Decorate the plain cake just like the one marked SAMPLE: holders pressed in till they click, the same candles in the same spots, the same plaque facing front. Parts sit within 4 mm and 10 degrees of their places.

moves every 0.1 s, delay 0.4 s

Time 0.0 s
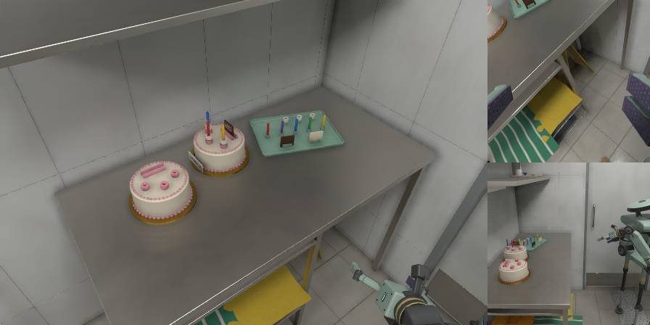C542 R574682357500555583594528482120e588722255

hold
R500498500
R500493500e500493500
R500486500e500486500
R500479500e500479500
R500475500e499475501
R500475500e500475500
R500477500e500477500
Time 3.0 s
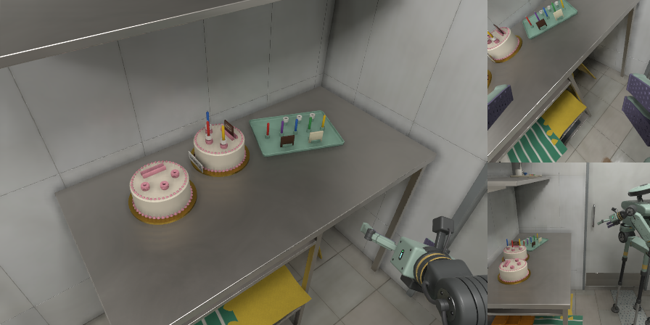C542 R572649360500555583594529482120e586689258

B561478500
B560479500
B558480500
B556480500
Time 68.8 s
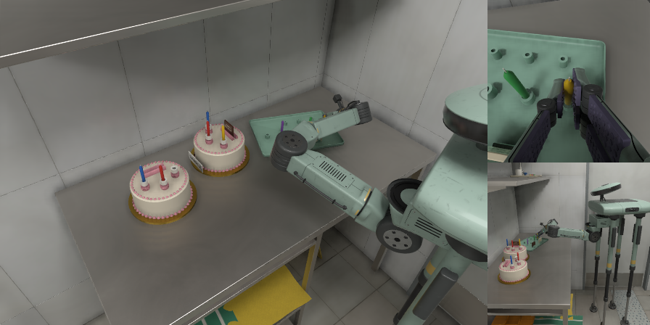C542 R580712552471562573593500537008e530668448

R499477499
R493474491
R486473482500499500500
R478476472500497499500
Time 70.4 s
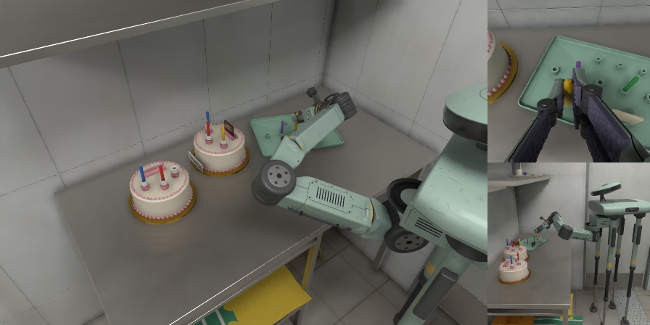C542 R543685515458562566584500554008e515658405

R455492470500493500500
R454493471500493500500
R456493473500493500500
R456493474500493500500
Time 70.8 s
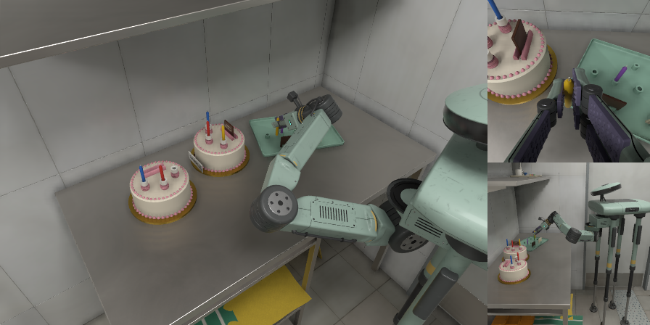C542 R525681501451562561578500563008e514661387

R454493474500493500500
R454493474500493501500
R453494475500493501500
R453494476500493500500
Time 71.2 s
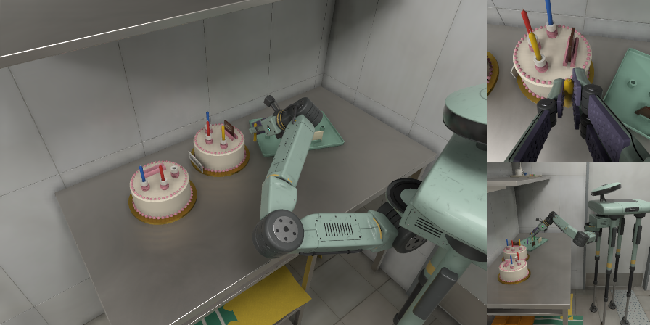C542 R502677487445563555570500571008e517665369

R453495477500493500500
R451496478500493501500
R450496478500493501500
R450497480500494500500
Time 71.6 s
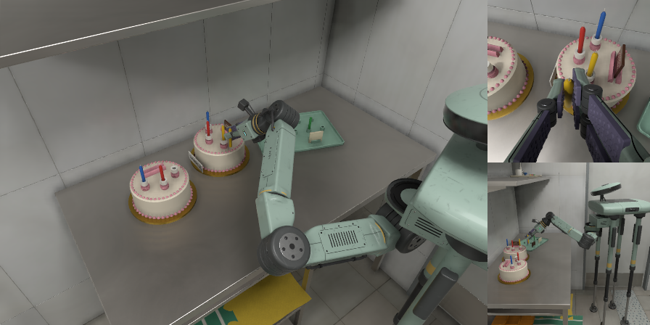C542 R481675476439563549563500578008e519668361

R451499482500495500500
R453504485500497501500
R457508488500498501500
R470511492
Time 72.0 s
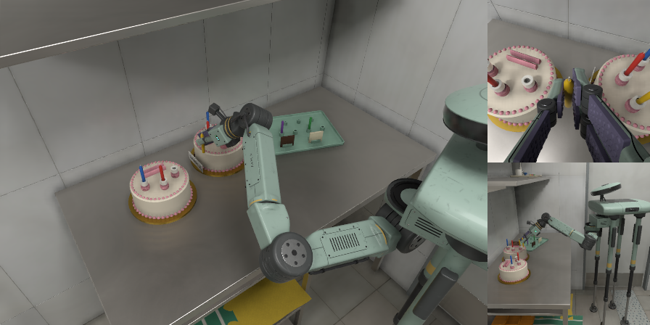C542 R462673467435563543555500583008e520669359

R485512497
R495508500
hold
hold
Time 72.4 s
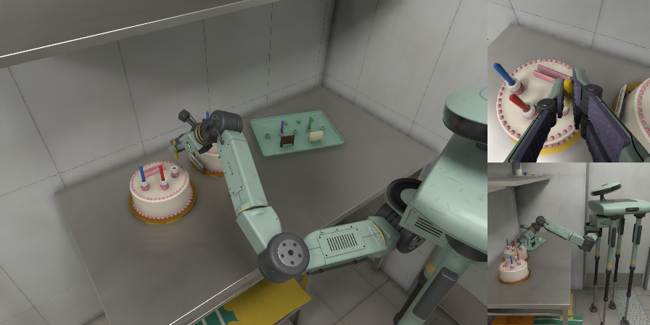C542 R443675461434563540552500585008e519671361

hold
R500500500
R501502499
R503506498501500500500
R503509499
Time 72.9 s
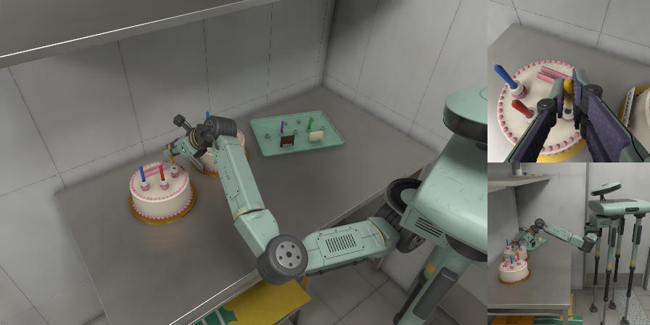C542 R441678461433563540552500586008e518673361

R501510499
R500511500
R500511501
R500510501
R500509500
